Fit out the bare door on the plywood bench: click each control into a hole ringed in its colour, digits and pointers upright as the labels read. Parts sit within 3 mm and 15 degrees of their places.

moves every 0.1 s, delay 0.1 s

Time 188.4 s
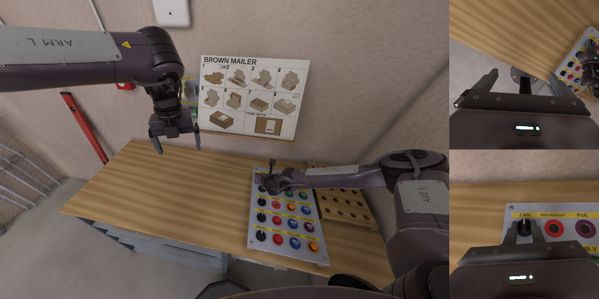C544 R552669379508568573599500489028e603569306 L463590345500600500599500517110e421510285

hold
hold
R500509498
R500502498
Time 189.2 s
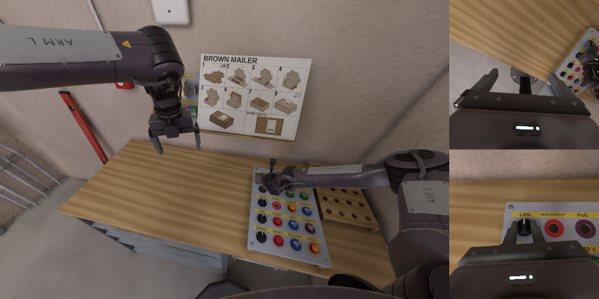C544 R552669376507571570599500489028e604568302 L463590344500600500599500517110e420509281

hold
hold
R499499498500500500500
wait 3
R500499498500500500513
hold
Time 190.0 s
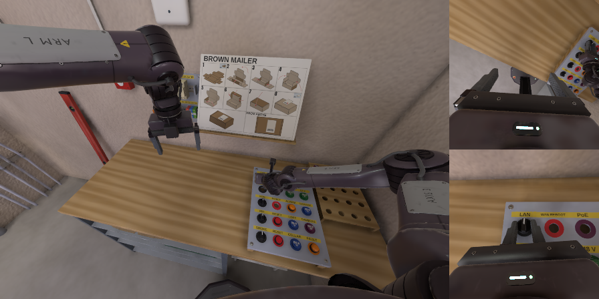C544 R552669376507571570599500489028e604568302 L463590344500600500599500517110e420509281

hold
hold
hold
hold
R499498499
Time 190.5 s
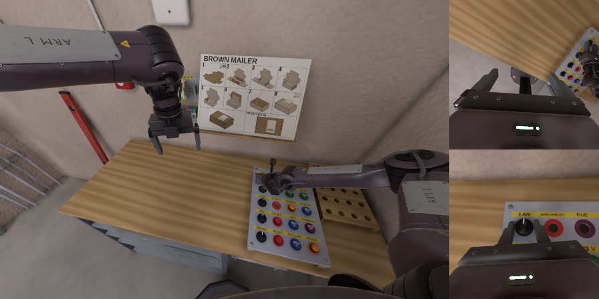C544 R552669376507571570599500489041e604568302 L463590344500600500599500517110e420509282

R499493499
R498487499
R499481499
R500476499501500500500
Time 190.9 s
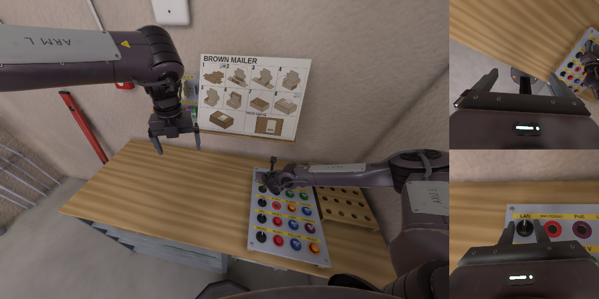C544 R552665376507571570599500489041e605567301 L463590344500600500599500517110e420509282

R511478498501501500500
R525485497500503500500
R539490498500505500500
R550493497500507500500
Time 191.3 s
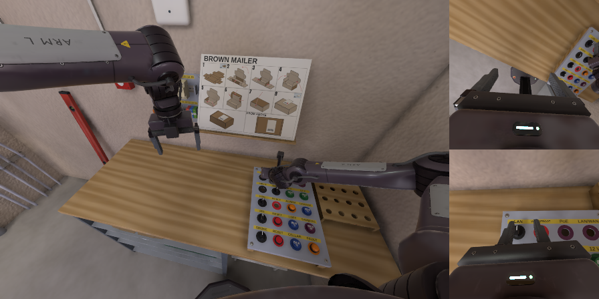C544 R562657376510571570599500485041e613563293 L463590344500600500599500517110e421509282

R555495497500509499500
R555497497500511499500
R555498497500512500500
R555499497500512500500e509495486
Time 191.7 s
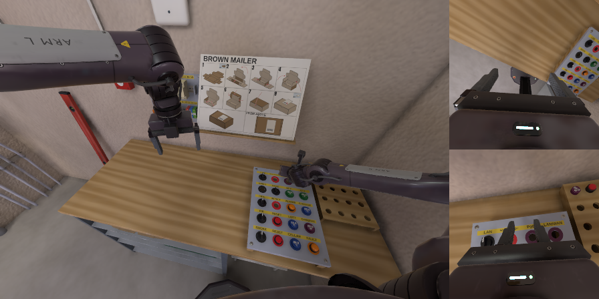C544 R584656375520571568596500472041e618562285 L463590344500600500599500517110e420509282

R556500497500513500500
R556500497501513500500
R556501496500513499500
R556501496500514499500
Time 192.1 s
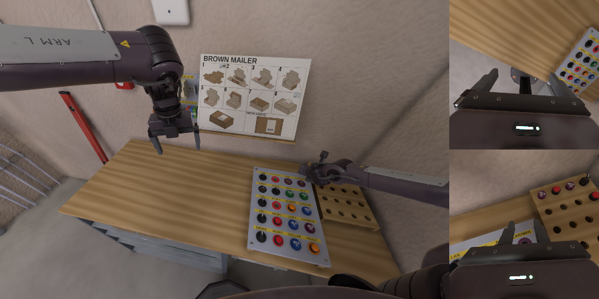C544 R612656374534571562588500452041e623561276 L463590344500600500599500517110e420509282

R556501497500514500500
R555503496500513500500
R554503497501512500500
R554504496500512500500
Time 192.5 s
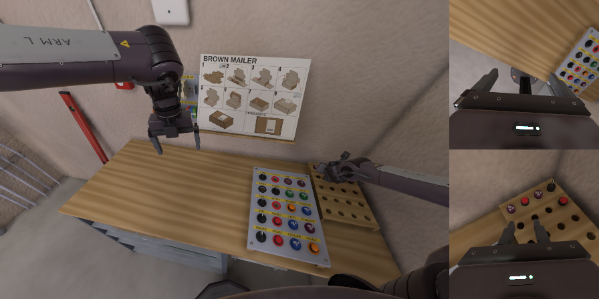C544 R637658373546571554576500435041e623561275 L463590344500600500599500517110e420509282

R554505496500511500500e494503513
R553506497500510499500e493504515
R548505497500508499500e492506516
R540506497500506500500
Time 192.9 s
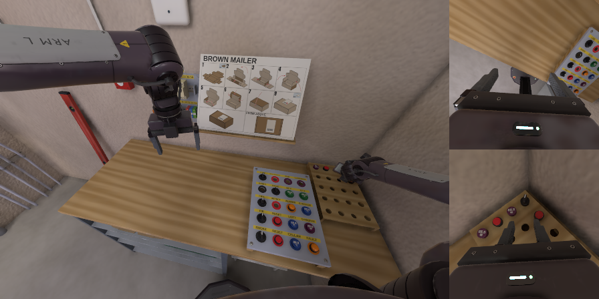C544 R658661372553571547566500425041e622562278 L463589344500600500599500517110e420509282

R530506497501504500500
R520506497500503500500
R511504498
R504503498
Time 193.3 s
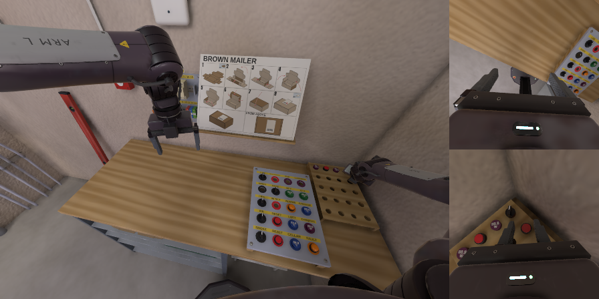C544 R671665371555571543562500421041e619566283 L463590344500600500599500517110e419510282

R500501498
hold
hold
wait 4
R499504499
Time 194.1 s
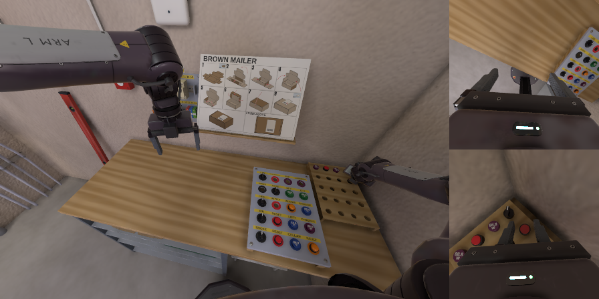C544 R671665371555571543562500421041e618566284 L463590344500600500599500517110e420510282

R499511499
R499514499
R498513499
R499509498
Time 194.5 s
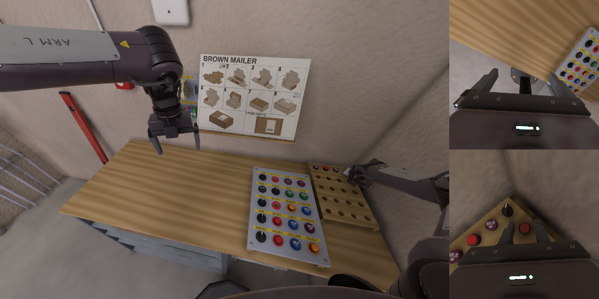C544 R672671372555571543562500421041e616570287 L463590344500600500599500517110e420510282

R499504498
hold
hold
R499498499500500499460
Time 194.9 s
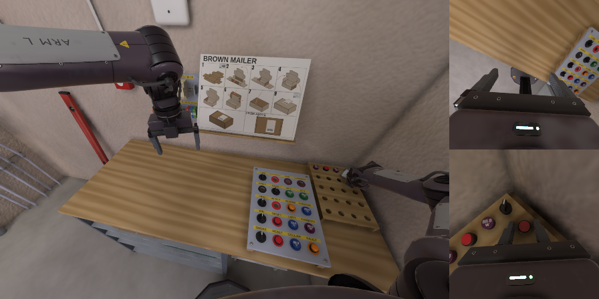C544 R671673371555571543562500421041e615571288 L463590344500600500599500517110e420509282

hold
hold
hold
hold
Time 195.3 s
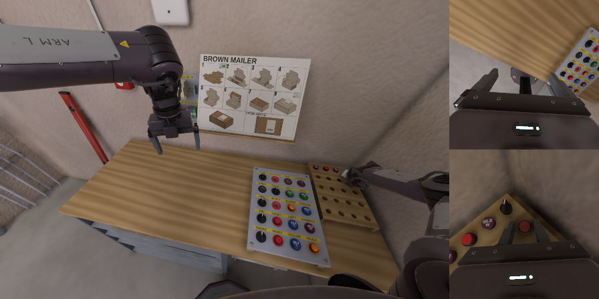C544 R671673372556571543562500421041e615571288 L463590344500600500599500517110e420510282

hold
hold
hold
R499490498
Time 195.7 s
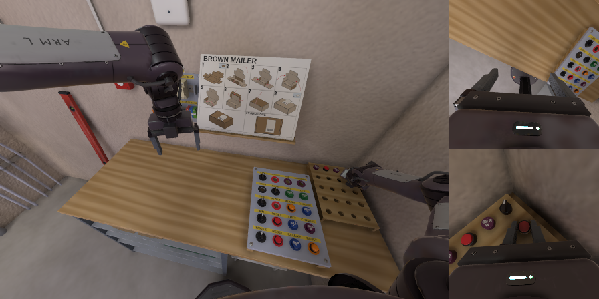C544 R671673372556571543562500421027e615571288 L463590344500600500599500517110e420510282

R499480498
R499470498
R497466498
R485472499501499500500
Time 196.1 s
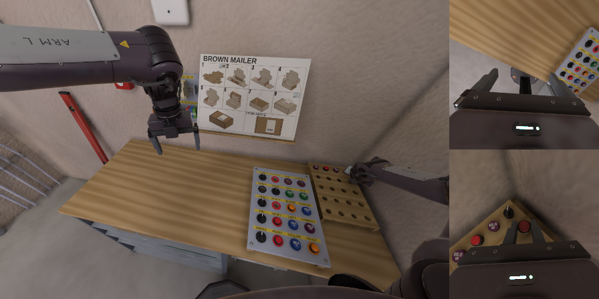C544 R671664371556571543562500421027e618566284 L463590344500600500599500517110e419509281

R470481499500497500500
R456486498500495500500
R448490495500494500500
R446493492500493500500
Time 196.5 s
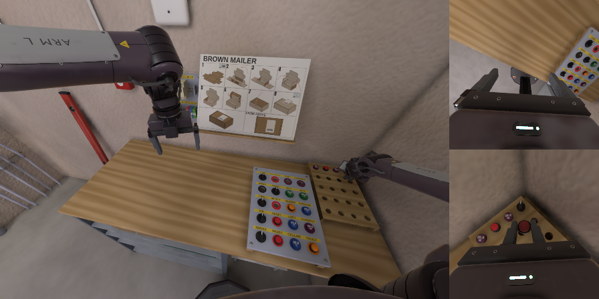C544 R656656371553571547566500425027e623562276 L463590344500600500599500517110e420510282

R446494491500492500500
R446495489500492500500
R446496487500492500500
R446497486500491500500
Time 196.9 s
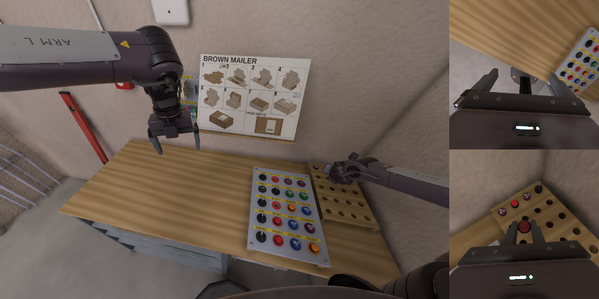C544 R630654367547570553575500434027e625560270 L463590344500600500599500517110e420510282

R447497484500491500500
R447498482500492501500
R447499481500492501500
R448500480500492500500
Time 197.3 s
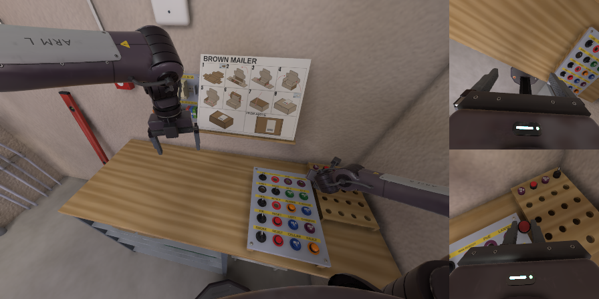C544 R606653359539571559583500445027e626560269 L463590344500600500599500517110e420510282

R449500478500492500500e496500512
R449500477500492500500
R451500477501493500500
R451504474500494500500
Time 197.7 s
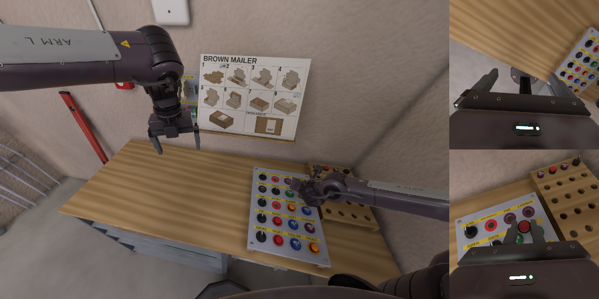C544 R584653350532570563589500455027e624561274 L463589344500600500599500517110e420509282

R452504474500495500500
R458505476500495500500
R465506479500496500500e482514528
R474506484e483517524
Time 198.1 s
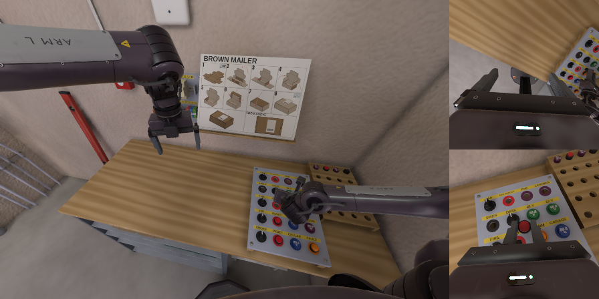C544 R565656340527570566592500462027e618565286 L463589344500600500599500517110e420509282

R483505489500499500500e488516514
R492505493e493509506
R497503497e496504503
R499502498e497501502
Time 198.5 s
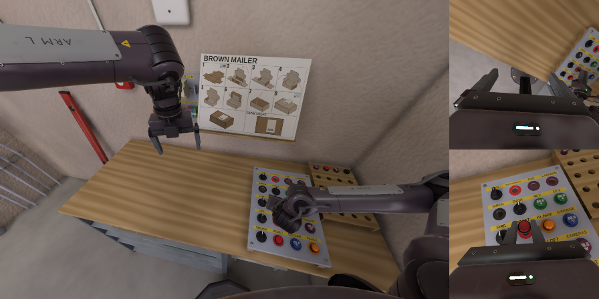C544 R561658337526570566593500462027e615570289 L463589344500600500599500517110e421509282

Re498501501
R499499499
hold
hold
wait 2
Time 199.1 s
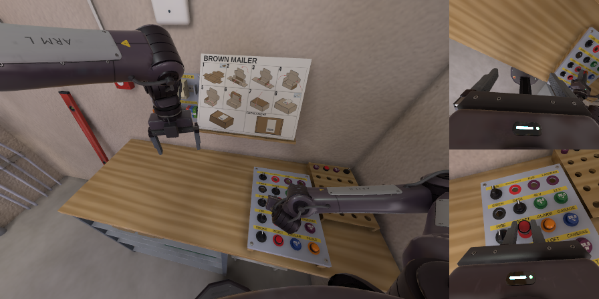C544 R561658337526571566593500462027e615570290 L463589344500600500599500517110e420509282

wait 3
R500500499
hold
R499499499
hold
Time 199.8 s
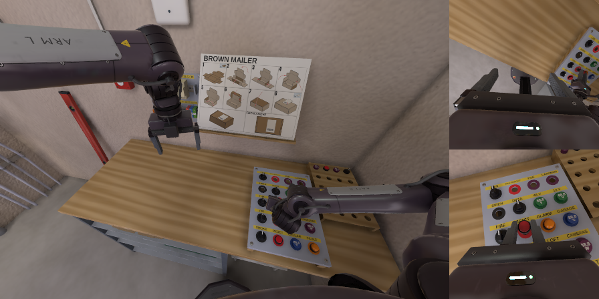C544 R561658337526571566593500462027e615570290 L463589344500600500599500517110e420509282

hold
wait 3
R500503499
R500507498
R499509499
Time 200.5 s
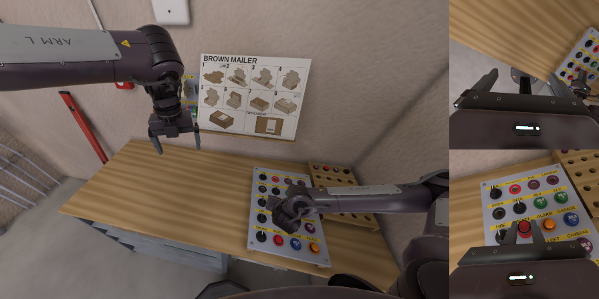C544 R561659337527571566593500462027e615569290 L463589344500600500599500517110e420509282

R499510499
R499512499
R499514499
R500514499
